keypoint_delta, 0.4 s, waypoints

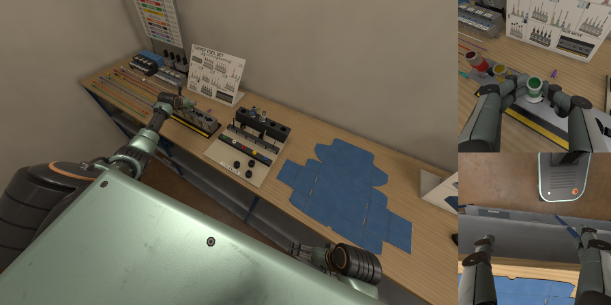R 307 690 -19, 0 100 1, -91 0 42, 126, tips 0 -75 146, 12 74 147, -12 74 147. L -234 584 730, 12 64 76, 99 1 -17, 18, tips 0 18 145, 12 -16 146, -12 -19 147. Base. Head 24 57. Camera 737, 0 84 55, 100 0 0

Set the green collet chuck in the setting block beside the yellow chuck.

R500500500t500500500i500500500m500500500 L499499500484503502514503497t500484493i500512496m500514495 B500500500 E500500
